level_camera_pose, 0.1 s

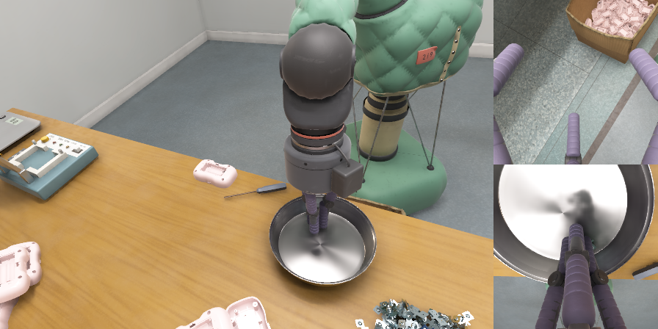R 53 390 273, -1 99 -14, -100 -2 -7, 7. L 694 316 496, -73 62 -29, -45 -13 88, 102. Camera 1171, -10 68 73, 99 14 0
R513598318499599486400498493007 L674579374427562471455487588102

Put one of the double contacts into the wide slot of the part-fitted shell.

R513598317499599486400498493008 L674579374427562471455488588102
